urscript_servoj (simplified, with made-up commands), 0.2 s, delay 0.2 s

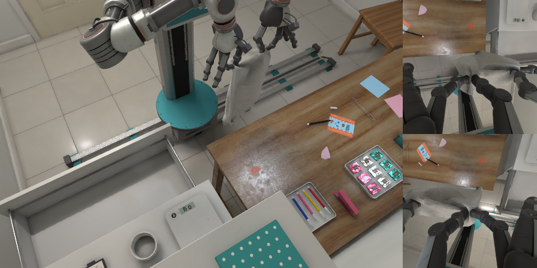R joints 106 32 -73 110 105 -96 161, 549 -91 1183, 15 19 -97, 21 -96 -16, 0, tips 0 -10 145, 23 100 132, 0 7 145, -23 99 132. L joints 117 23 -93 81 -68 87 -37, 551 32 1195, 15 -19 -97, -14 -97 17, 1, tips 0 11 145, 23 -100 131, 0 -8 145, -23 -100 131. Torso joints 668. Base. Camera 1046 -501 1857, -42 25 -87, 50 87 1
right: servoj([1.8501, 0.5529, -1.2778, 1.9149, 1.8328, -1.6770, 2.8044])
right: rq_move(255)
right: set_thumb([0.000, -0.010, 0.145])
right: set_index([0.023, 0.100, 0.132])
right: set_middle([0.000, 0.007, 0.145])
right: set_ring([-0.023, 0.099, 0.132])
left: servoj([2.0392, 0.3938, -1.6149, 1.4150, -1.1908, 1.5250, -0.6488])
left: rq_move(253)
left: set_thumb([0.000, 0.011, 0.145])
left: set_index([0.023, -0.100, 0.131])
left: set_middle([0.000, -0.008, 0.145])
left: set_ring([-0.023, -0.100, 0.131])
set_torso([0.668])
set_base([0.000, 0.000, 0.0000])

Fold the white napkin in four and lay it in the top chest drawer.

right: servoj([1.8495, 0.5524, -1.2779, 1.9137, 1.8327, -1.6768, 2.8033])
right: set_thumb([0.000, -0.008, 0.144])
right: set_index([0.023, 0.102, 0.129])
right: set_middle([0.000, 0.001, 0.142])
left: servoj([2.0385, 0.3933, -1.6150, 1.4138, -1.1906, 1.5253, -0.6501])
left: rq_move(255)
left: set_thumb([0.000, 0.008, 0.144])
left: set_middle([0.000, 0.000, 0.142])
left: set_ring([-0.023, -0.099, 0.132])
